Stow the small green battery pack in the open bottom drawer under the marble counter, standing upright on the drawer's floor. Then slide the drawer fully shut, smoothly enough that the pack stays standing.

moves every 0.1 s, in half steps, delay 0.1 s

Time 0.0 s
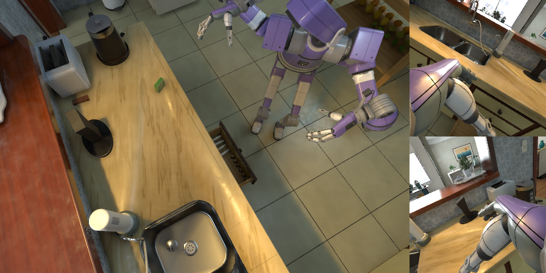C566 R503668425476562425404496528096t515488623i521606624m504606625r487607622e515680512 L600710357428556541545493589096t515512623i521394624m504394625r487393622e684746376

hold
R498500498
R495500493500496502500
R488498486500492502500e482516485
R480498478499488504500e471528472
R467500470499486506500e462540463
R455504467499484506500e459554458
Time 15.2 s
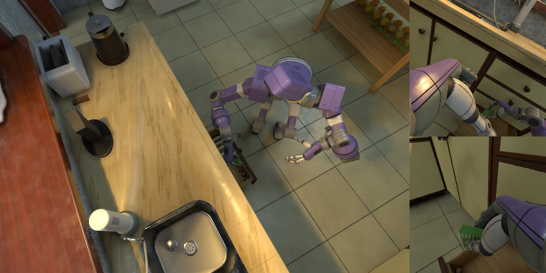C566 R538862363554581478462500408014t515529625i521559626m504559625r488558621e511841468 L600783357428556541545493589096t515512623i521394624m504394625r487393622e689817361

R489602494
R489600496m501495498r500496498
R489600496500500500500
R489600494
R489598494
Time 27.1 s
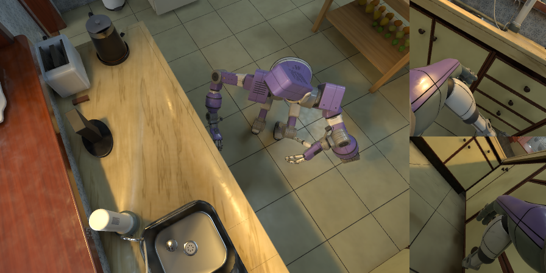C566 R510909409490583445541453422078t515500624i521593625m504593626r488593622e515826501 L600783357428556541545493589096t515512623i521394624m504394625r487393622e689817361

done
